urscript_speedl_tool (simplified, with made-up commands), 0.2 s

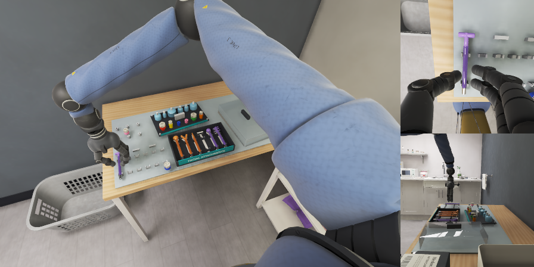R -358 691 483, 6 100 2, 94 -7 32, 18, tips 0 -23 176, 15 18 178, -15 18 178. Camera 754, 0 73 68, 100 0 0

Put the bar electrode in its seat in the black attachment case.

speedl(in_tool([0.001, -0.013, 0.010, 0.00, 0.00, 0.00]), a=5)
rq_move(230)
set_thumb([0.000, -0.005, 0.005])
set_index([0.000, 0.015, 0.001])
set_middle([0.000, 0.012, 0.001])
